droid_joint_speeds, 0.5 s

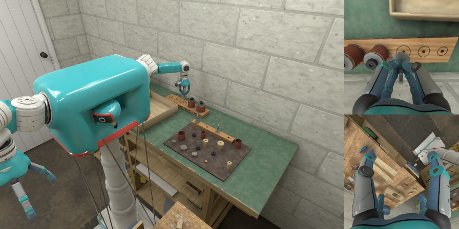R joints 85 105 -59 127 115 -101 -43, 298 -379 454, 1 -9 -100, 2 100 -9, 126, tips 0 -73 123, 72 0 123, 0 72 123, -72 0 123. L joints -55 38 57 89 65 -87 -15, -86 735 116, 1 0 -100, -73 -68 0, 3, tips 0 6 124, 7 0 123, 0 -10 124, -9 0 124. Torso joints 626. Base. Camera 775 -360 901, -55 61 -58, 75 66 -1

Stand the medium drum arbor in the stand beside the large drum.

[0.00, 0.00, 0.00, 0.00, 0.00, 0.00, 0.00, 0.00, 0.000, 0.000, 0.000, 0.000, 0.000, 0.000, 0.000, 0.000, 0.000, 0.000, 0.000, 0.000, 0.06, -0.01, -0.06, -0.14, -0.05, 0.09, -0.05, 1.00, 0.000, 0.000, 0.000, 0.002, 0.000, 0.001, 0.000, 0.000, 0.000, 0.000, 0.000, 0.000, 0.000, 0.000, 0.000, 0.000]
